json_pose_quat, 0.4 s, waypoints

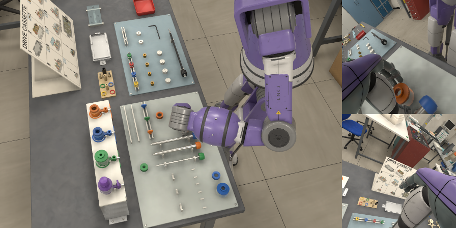R 356 3 479, 0 0 -100, 100 0 0, 96, tips 15 -12 123, 21 106 124, 4 106 125, -13 107 122. L 222 217 26, 0 1 -100, -9 100 1, 49, tips 16 -15 124, 24 -79 125, 6 -79 125, -10 -40 66. Base. Camera 191 944 1141, 6 -57 -82, -99 -11 0
{"right": {"position": [0.356, 0.003, 0.479], "rotation": [0.000, -0.707, -0.707, 0.001], "gripper": 0.096, "thumb": [0.015, -0.012, 0.123], "index": [0.021, 0.106, 0.124], "middle": [0.004, 0.106, 0.125], "ring": [-0.013, 0.107, 0.122]}, "left": {"position": [0.222, 0.217, 0.026], "rotation": [0.000, 0.045, -0.999, -0.003], "gripper": 0.049, "thumb": [0.016, -0.015, 0.124], "index": [0.024, -0.079, 0.125], "middle": [0.006, -0.079, 0.125], "ring": [-0.010, -0.040, 0.066]}, "base": [0.000, 0.000, 0.000]}

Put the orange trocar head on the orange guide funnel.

{"right": {"position": [0.355, 0.003, 0.480], "rotation": [0.000, -0.708, -0.707, 0.000]}, "left": {"position": [0.222, 0.216, 0.027], "rotation": [-0.002, 0.045, -0.999, 0.001], "gripper": 0.040, "thumb": [0.015, -0.020, 0.124], "index": [0.024, -0.074, 0.125], "middle": [0.006, -0.074, 0.125]}, "base": [-0.001, 0.000, 0.000]}
